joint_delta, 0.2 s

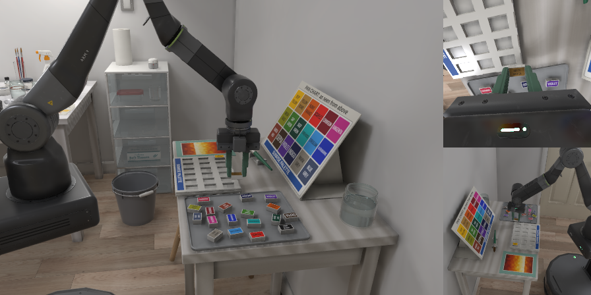R joints 21 45 85 -1 50 -81, 517 -244 860, 0 -1 -100, 87 -49 0, 30. Torso joints 431. Base. Camera 2 -936 1292, 51 77 -39, 83 -55 2

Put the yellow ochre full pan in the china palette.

R443494511503495540496 B500500500
